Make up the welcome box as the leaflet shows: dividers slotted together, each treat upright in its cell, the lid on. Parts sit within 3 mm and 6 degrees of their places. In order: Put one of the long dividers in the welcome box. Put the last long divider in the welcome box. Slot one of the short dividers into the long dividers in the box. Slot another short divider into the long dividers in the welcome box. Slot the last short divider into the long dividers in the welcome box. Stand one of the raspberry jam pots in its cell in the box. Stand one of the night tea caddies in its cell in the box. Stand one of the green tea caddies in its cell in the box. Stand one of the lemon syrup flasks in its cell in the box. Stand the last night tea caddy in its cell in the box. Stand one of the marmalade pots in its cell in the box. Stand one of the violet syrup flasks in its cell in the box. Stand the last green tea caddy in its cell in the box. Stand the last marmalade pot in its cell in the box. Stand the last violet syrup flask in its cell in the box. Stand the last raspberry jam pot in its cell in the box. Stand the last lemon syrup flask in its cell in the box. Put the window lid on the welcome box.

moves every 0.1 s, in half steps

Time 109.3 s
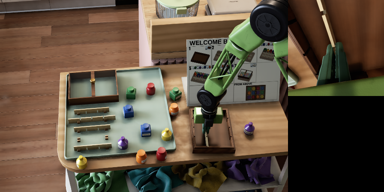C546 R567860541500600500600500500003e600689517

hold
hold
R500504500500500500514
R500504500500500500509
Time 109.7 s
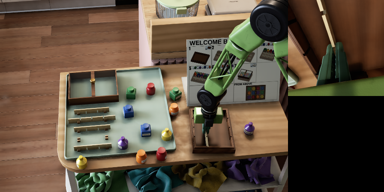C546 R567860541500600500600500500008e600689517

hold
hold
R500480500
R500450500
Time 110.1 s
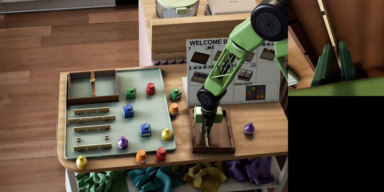C546 R567858542500600500600500500015e600688517

R486426502500494500500
R459420506500484500500
R434432509498474499519
R419454510498468499500
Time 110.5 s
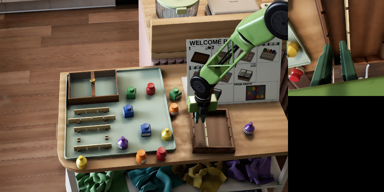C546 R559844543500600500599500511016e607681509

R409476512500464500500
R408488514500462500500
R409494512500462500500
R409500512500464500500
